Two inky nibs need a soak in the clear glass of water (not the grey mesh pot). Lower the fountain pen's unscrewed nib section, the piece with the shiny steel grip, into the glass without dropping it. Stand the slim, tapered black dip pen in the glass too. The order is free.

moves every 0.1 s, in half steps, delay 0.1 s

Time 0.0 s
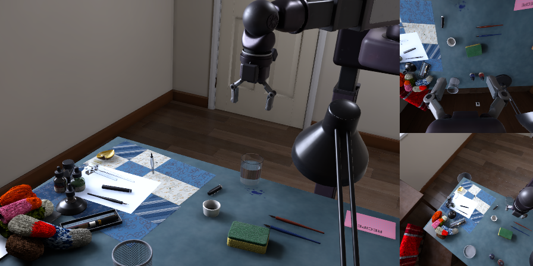C526 R537593471500600500590500456070e556544486

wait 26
R486500517489500501500
R468498536477500502500
R446492559465502504500
R427486574455504509489
R416478581454508513500
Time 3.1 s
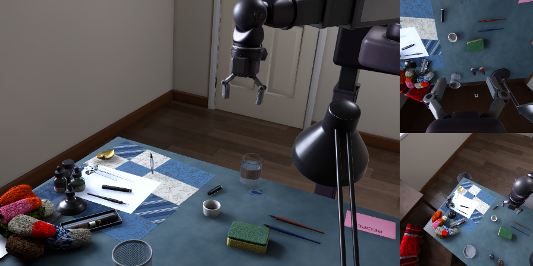C526 R530592479499599484590494456070e551544499

R412474583457510519482
R409470583463512521500
R409468583467514522491
R409466583472516523500
R412466585475516523492
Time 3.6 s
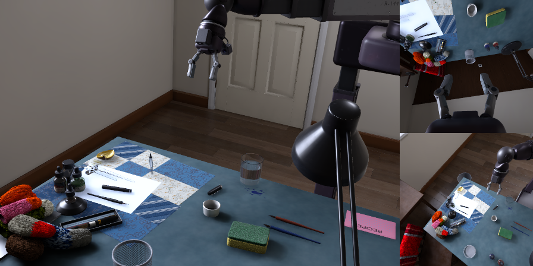C526 R506585501481584449587491451047e539544533

R415464585476516524500
R417464587479516524500
R423468582483516522500
R433472574486516519500
R451478556490512515500
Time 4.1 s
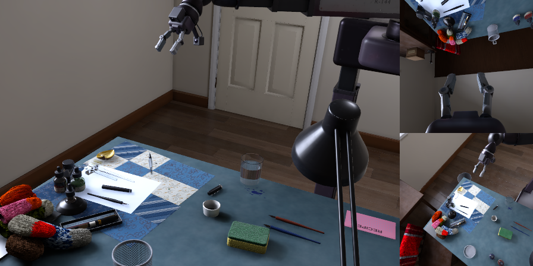C526 R484576523458566438581496441040e528544557

R469484539494508510500
R483492520
hold
hold
hold
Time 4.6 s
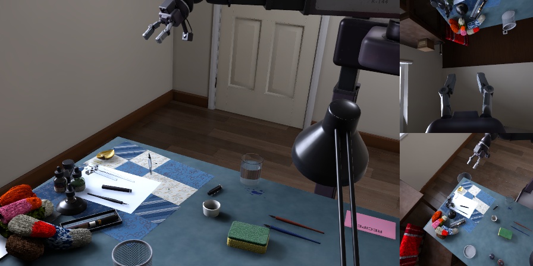C526 R474572534447557437576499435040e525544565

hold
hold
R500498500
hold
R500504500
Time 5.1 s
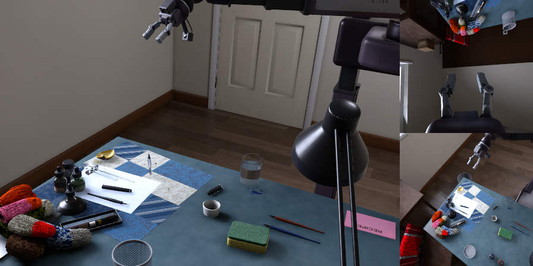C526 R474572534447557437576500435040e525544565

R500512500e501512498
R500518500e501518498
R500524500e501524498
R500532500e501532498
R500538500e501538498
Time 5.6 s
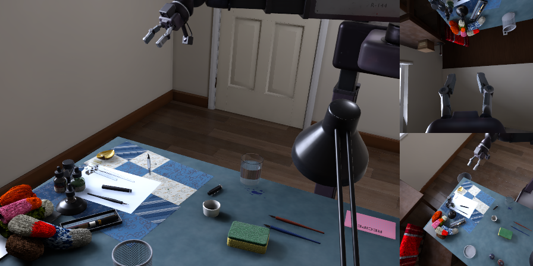C526 R474576534447557437576500435040e525548565

R500544500e500540497
R500550500e500542497
R500556500e498544496
R498552499e498544496
R500550497e500542497
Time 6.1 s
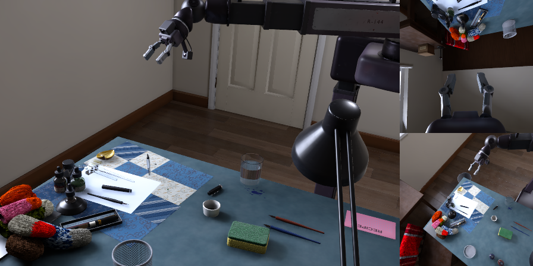C526 R474588534448559438576499435040e525559565

R501550498e501542498
R500552500e501542498
R500552500e501542498
R500550500e501542498
R500550500e501542498
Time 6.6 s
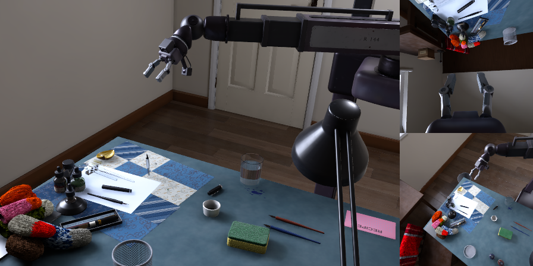C526 R474601534448559438576499435040e524572565

R500550500e501542498
R500550500e501542498
R500552500e501542498
R500552500e501542498
R500548500e501542498
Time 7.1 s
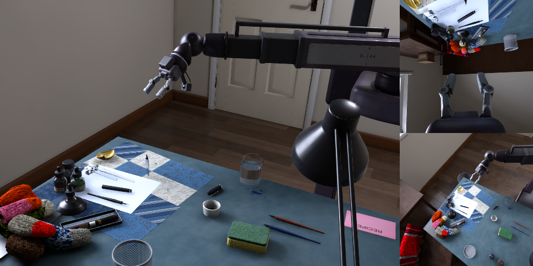C526 R474612534448559438576500435040e524584565

R500548500e501542498
R500550500e501542498
R500552500e500542497
R500552500497500503500e501542498
R500550500e501542498
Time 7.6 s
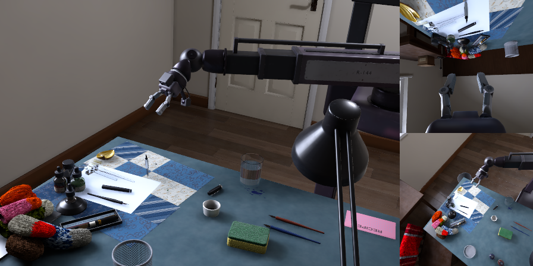C526 R474626534448559438576500435040e524597565

R500550500e501542498
R500552500e498542499
R500550500e500542500
R500550500e500542500
R500550500e498542499
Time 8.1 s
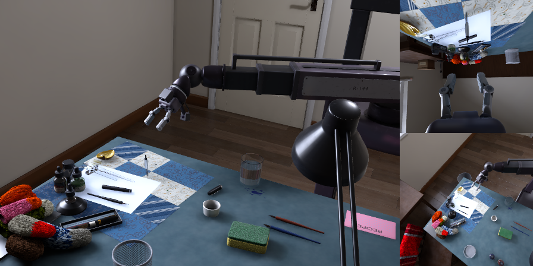C526 R474638534448559438576500435040e525609565

R500550500e498542499
R500552500e498544499
R500550500e498542499
R498550499e500544500
R500550500e500542500
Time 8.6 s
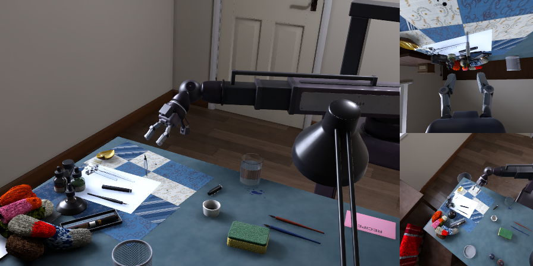C526 R474651534448559438576500435040e525622565

R500546500e501542498
R500540500e503542500
R500534500e502538501
R500524500e502526501
R500514500e501514498
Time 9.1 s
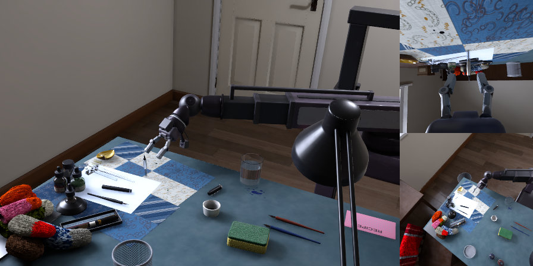C526 R474662534447557438576500435040e525634565

R500506500e501506498
R500502500
hold
hold
hold
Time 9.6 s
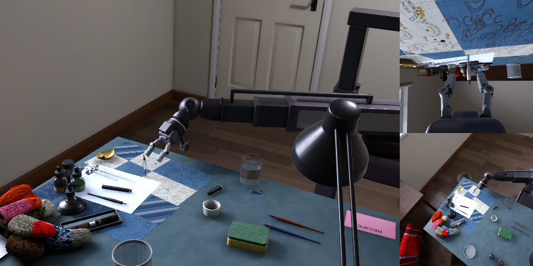C526 R474664534447557438576500435040e525636565

hold
R495500493500502500500
R491500486500502500492
R487500478500502500500
R482498471499504502484
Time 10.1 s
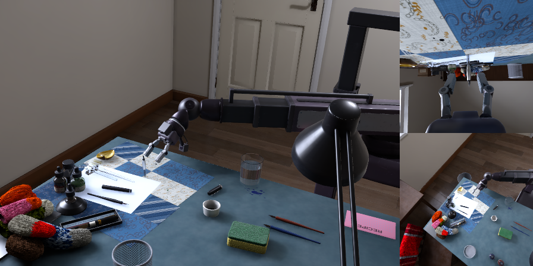C526 R474664533446557438575500434040e524636564

R480498472499504502500
R481498476499504502500
R487498481
R492500488500502500500
R497500495
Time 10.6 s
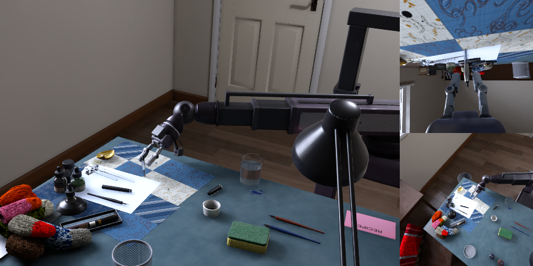C526 R469663526444556439573500432024e521636557

hold
R500500500500500500484
hold
hold
hold
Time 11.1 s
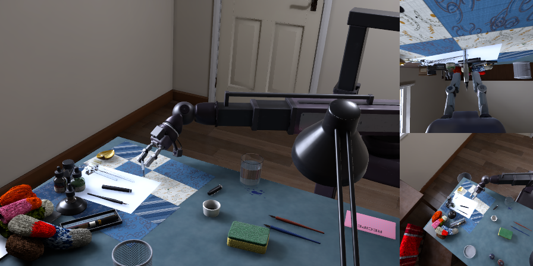C526 R468664525444557440573500432018e520636557

hold
hold
R500498497500500500497
R495502493500500500497
R491506489503500497497
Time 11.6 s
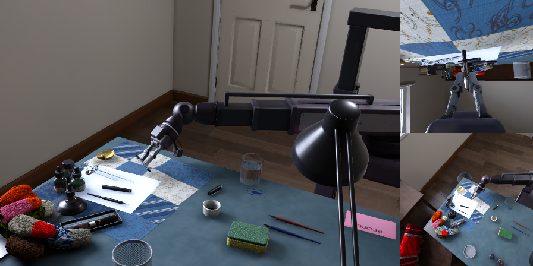C526 R468663525444557440573500432009e520636556

R488512487505500494500
R488514487509500492500
R489516491509500492500
R492514493507500492500
R495508496504500495500
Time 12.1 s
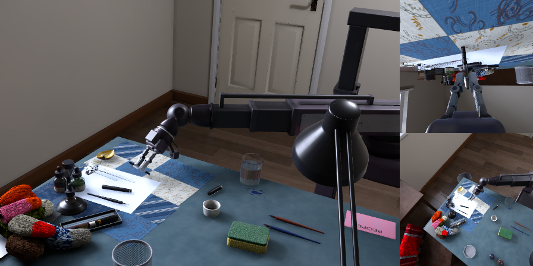C526 R465667522447563443573500432009e516636552

hold
hold
R500498500
R500488500e500488500
R500472500e500472500
R500460500e500460500
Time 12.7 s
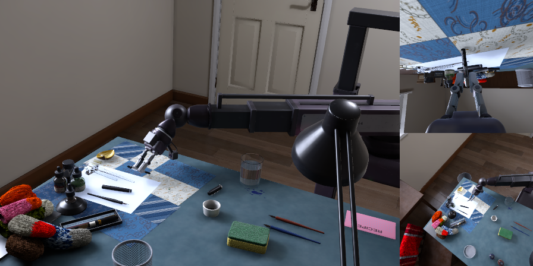C526 R465668522448565444573500432009e515635552

R500460500e500460500
R500468500e500468500
R500484500e500484500
hold
hold
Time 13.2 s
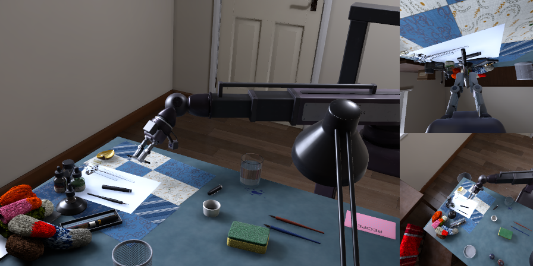C526 R465658522448565444573500432009e515627552

hold
hold
R505510504505500494500
R511520512512500489500
R519532524520500483500
R525540532527500475500
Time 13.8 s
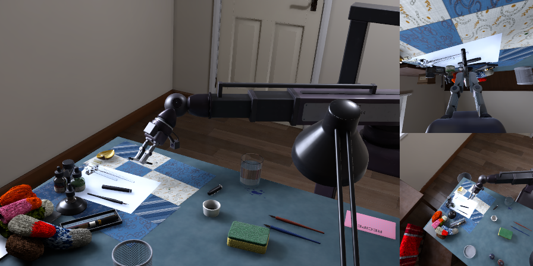C526 R467661523452571449573500432009e514627551

R528542535529500472500
R529538536531500471500
R528532535528500474500
R525526532524500476500
R519518524519500482500
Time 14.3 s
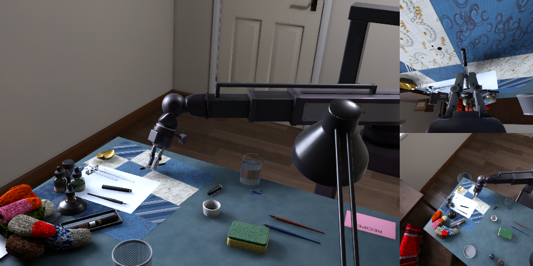C526 R474671533472591470573500432009e512627551

R512510516513500488500
R508504507
hold
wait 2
R500500500501500498500
R500502500503500497500
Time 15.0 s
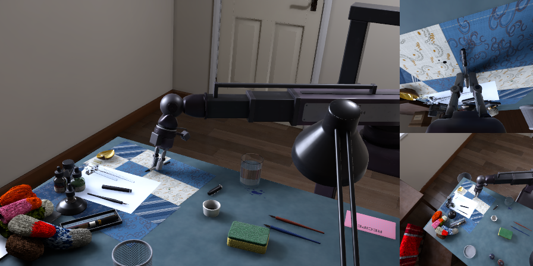C526 R477673536479595478573500432009e511627550

R498502499503500497500
R498502499503500497500
R500502500505500497500
R500502500505500497500
R500502500504500495500
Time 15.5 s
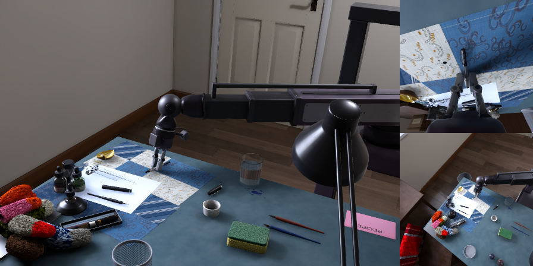C526 R477674536482596481573500432009e510627549

R500502500505500494500
R498502499505500494500
R500500500500500500500
hold
hold
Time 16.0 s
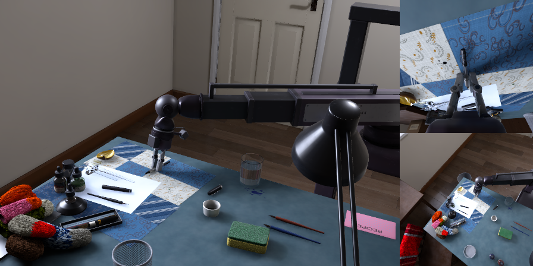C526 R476674536485598484573500432009e508627548

hold
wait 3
R499500502499500502509
hold
R500500500
hold
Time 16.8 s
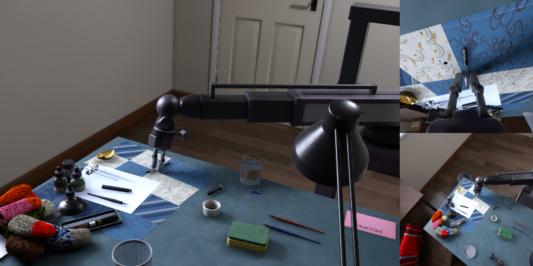C526 R476674537484597483573500432017e509627548

hold
R500498500495500503500
R500494500491500508500
hold
hold
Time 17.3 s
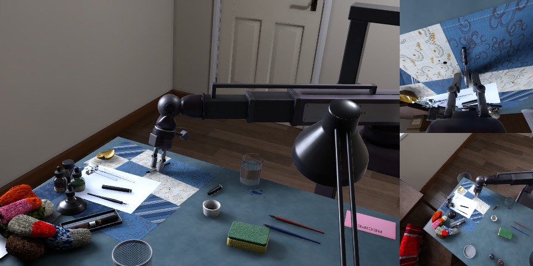C526 R476674536482596480573500432018e510627550

hold
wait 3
R502498501497500503500
R506496505495500506500
R517496517495500506500
R526496528496498505500
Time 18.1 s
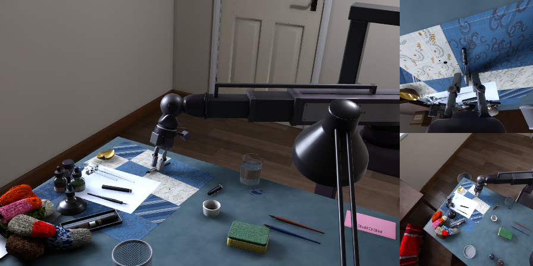C526 R477673537478595477573500432018e512627551

R531498535499498502500
R529502533503500497500
R520504520505500494500
R506504508507500495500
R502502501504500495500
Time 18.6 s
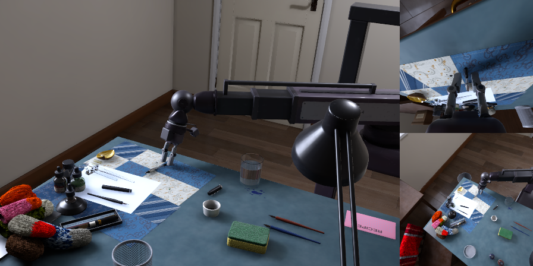C526 R484673544479595477574500432018e519627558

hold
R500500500
hold
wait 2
R500500500503500500500
R500502500504500498500
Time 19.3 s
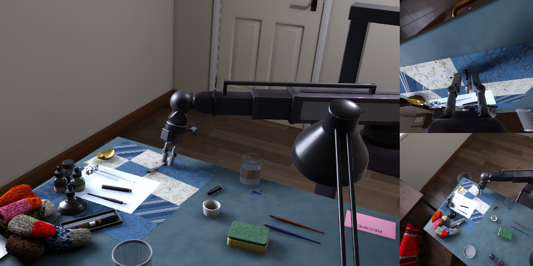C526 R484673545481596479573500432018e518627557

R498502499505500497497
R498504499505500494500
R500504500507500492500
R500504500508500494500
R500500500499500502500
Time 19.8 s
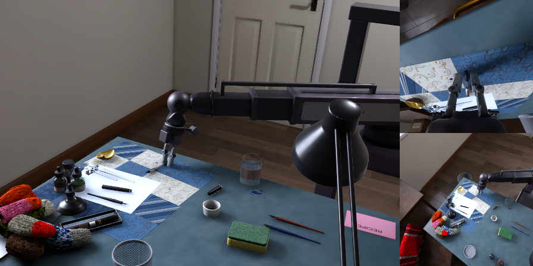C526 R484674545485598484574501432015e516627555

hold
hold
hold
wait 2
R498500499497500500500
R498498499497500500485
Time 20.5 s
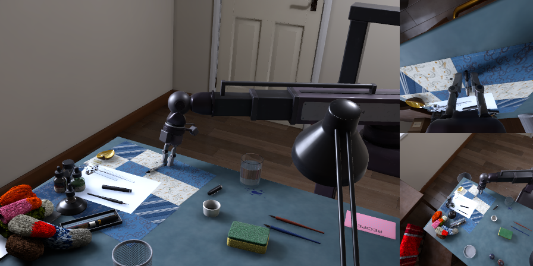C526 R484674545483597483574501432015e517627555

R500500500499500502500
R500500500
hold
hold
hold
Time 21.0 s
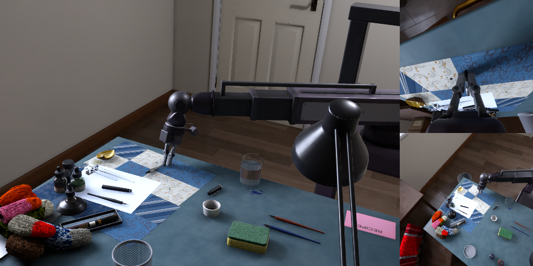C526 R484674545483597482574500432005e517627556

R500494500
R500484500e500484500
R500468500e500470500
R500454500e502460501
R500444500e503456503
R501444498e503456503
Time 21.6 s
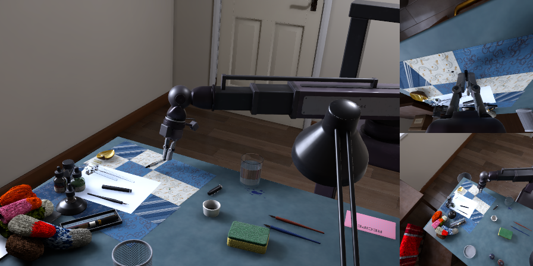C526 R484668545483597482574500432005e517621556

R501444498e502456501
R500444500e502458501
R500444500e499458502
R500452500e498458499
R500464500e497464497
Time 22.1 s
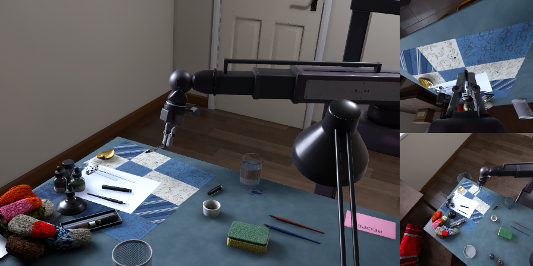C526 R484657545482597481574500432005e517608556

hold
hold
hold
hold
R509500492494508495500
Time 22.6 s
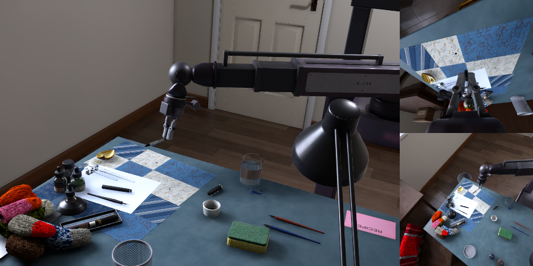C526 R484651545483597482574500432005e517604556

R522498484488516489500
R538496478479526482500
R550494470474534475500
R556490466472538471500
R559488466472540468500
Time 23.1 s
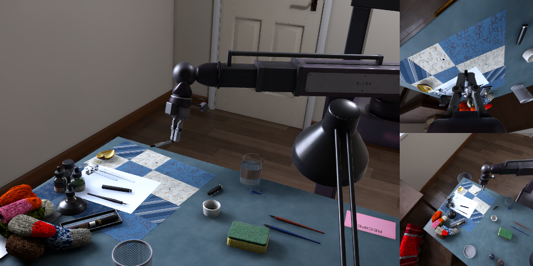C526 R490650541489596473561485423005e521604556

R559484469474540466500
R558482471476538463500
R558480471478536462500
R558478473479536460500
R558476476481536457500
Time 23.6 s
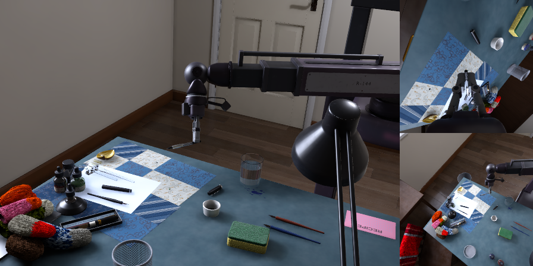C526 R508646531506586450515450415005e529604558

R558474476483534456500
R558474479486534456500
R557472483487532454500
R556472485490532451500
R554474486492530451500
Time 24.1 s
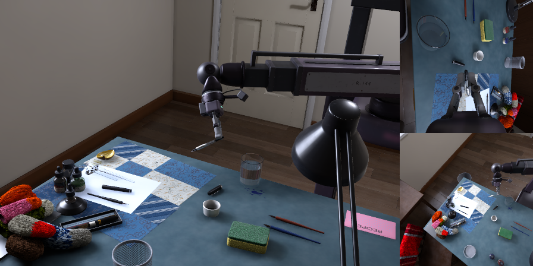C526 R524639525520572434465442426005e539604559

R555474489495530451500
R553474491498528451500
R552474492501528450500
R549478495504528450500
R544482498505526454500
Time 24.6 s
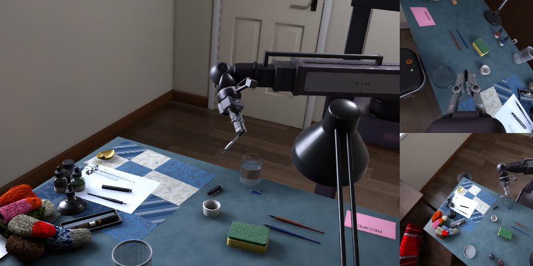C526 R538633523530559425427464442005e549604561

R537488500506522460500
R526492501506516468500
R516496500504510480500
R507498501504506490500
hold
